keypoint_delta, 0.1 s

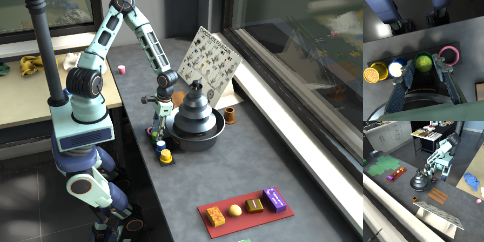R -114 1155 1386, -20 98 -8, -37 0 93, 47. Base. Camera 1971, 0 62 79, 100 0 0

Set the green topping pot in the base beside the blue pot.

R500500500501500496498500504 B500500500
